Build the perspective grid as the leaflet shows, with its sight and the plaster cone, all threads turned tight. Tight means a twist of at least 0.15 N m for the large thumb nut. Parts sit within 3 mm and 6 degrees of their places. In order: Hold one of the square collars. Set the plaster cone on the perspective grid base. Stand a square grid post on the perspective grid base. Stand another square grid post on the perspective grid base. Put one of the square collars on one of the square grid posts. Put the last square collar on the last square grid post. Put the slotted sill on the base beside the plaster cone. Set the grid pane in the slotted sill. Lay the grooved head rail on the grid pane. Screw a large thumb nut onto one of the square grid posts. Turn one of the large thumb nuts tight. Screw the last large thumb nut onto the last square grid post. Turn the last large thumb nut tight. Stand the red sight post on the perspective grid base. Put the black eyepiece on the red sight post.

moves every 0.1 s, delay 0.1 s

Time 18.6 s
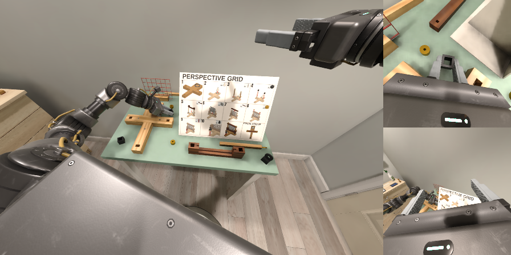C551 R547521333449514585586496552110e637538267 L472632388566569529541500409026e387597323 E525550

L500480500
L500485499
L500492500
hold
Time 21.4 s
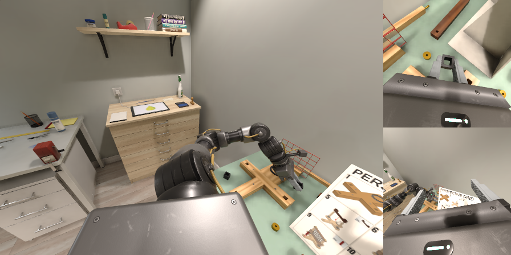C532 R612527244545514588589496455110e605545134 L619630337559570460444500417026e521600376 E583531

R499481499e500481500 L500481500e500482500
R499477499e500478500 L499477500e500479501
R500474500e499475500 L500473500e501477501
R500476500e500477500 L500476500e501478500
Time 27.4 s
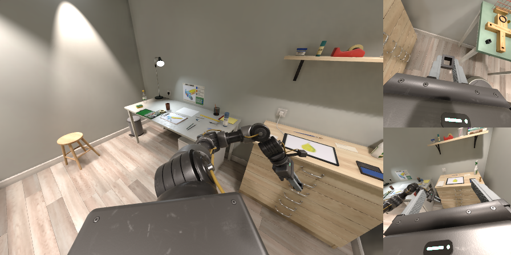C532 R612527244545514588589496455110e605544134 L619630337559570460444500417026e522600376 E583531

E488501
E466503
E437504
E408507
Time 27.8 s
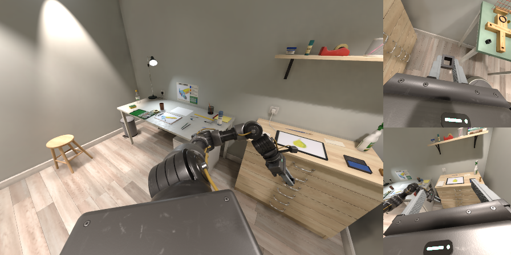C532 R611527253538514591592496462110e611544142 L611630346562570464450500413026e510600377 E579532

E382509
E359510
E342511
E333512
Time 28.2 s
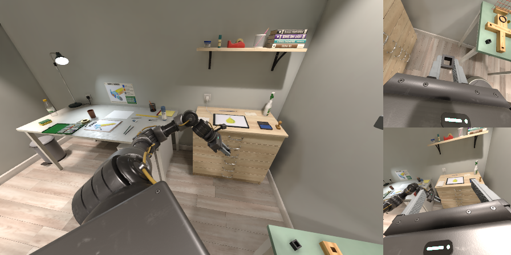C534 R585527303489514598599496512110e640544206 L539629384572569499499500400026e436599362 E549534

E331512
E334512
E346511
E364510
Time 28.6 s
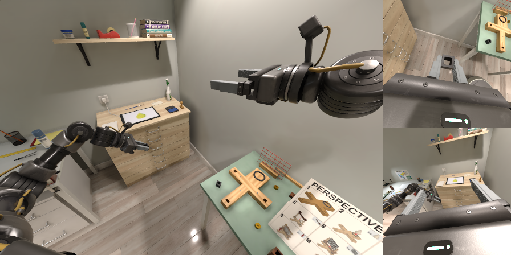C537 R515525339427514566567496575110e620542303 L427628369554570547566500425026e364598285 E508537

E388508
E416506
E447504
hold
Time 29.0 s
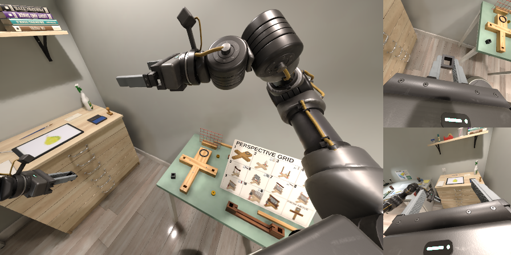C539 R463525333404514526525496597110e573542349 L371627320527570567593500463026e354597216 E481539

hold
hold
hold
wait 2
R514500504500500500466
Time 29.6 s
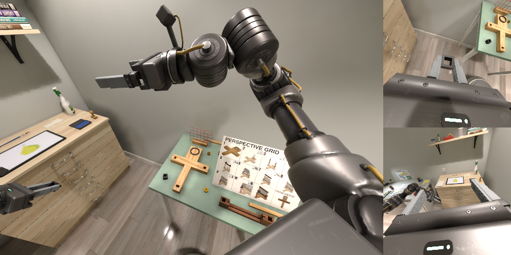C539 R457525330403514520519496598110e566542353 L366627312523570568595500469026e355597207 E477539

R528500509
R543501514499500500500
R551503518498501499500
R551506518494502497500
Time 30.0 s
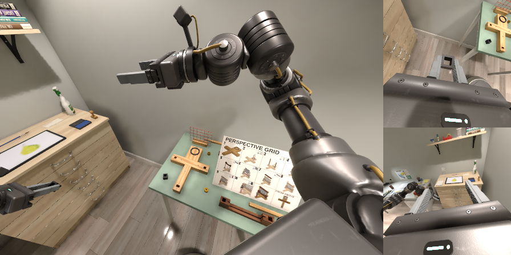C539 R467525334403514520519496598077e578544352 L366628312523569568595500469026e355597207 E477539

R546509516490503495500
R542511514486505493500
R540511514484507492500
R543513515484508491500
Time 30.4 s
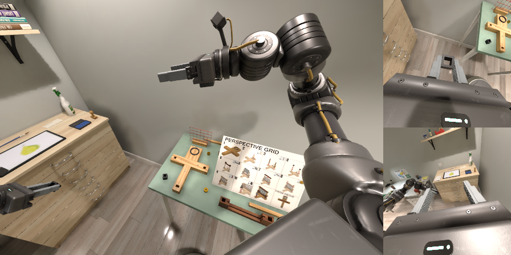C539 R487528341405523522524508597076e598547346 L366627312523570568595500469026e355597207 E477539

R545516516484508491500
R547517517484509492500
R549519517484510492500e537497474
R550522517485510492500e538497470
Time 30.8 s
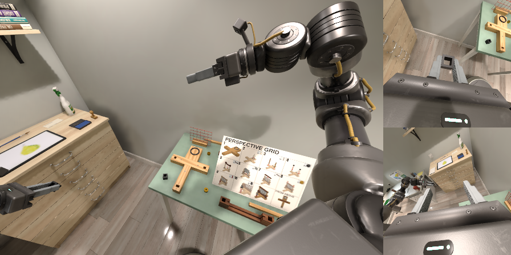C539 R505534348412540525537526589076e612546338 L366627312523569568595500469026e355597207 E477539

R550523516486510492500e533501473
R550525516486510492500e529500473
R550527517487511493500e526501473
R550529518488512493500e525502473
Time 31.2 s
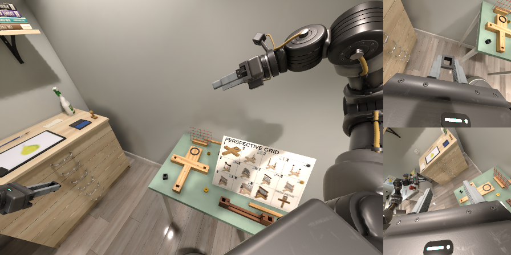C539 R526544355421554528553538576076e627546326 L366627312523569568595500469026e355597207 E477539

R549531517488512493500e519504478
R547532516488511493500e516506482
R546534515489512493500
R545535515490512493500
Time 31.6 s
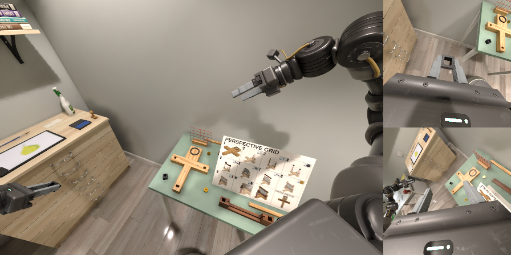C539 R547557362431566529568545558076e636548316 L366627312523569568595500469026e355597207 E477539

R545536515491512493500
R543538514491513494500
R542539514492513494500
R541540513492513493500e507504488
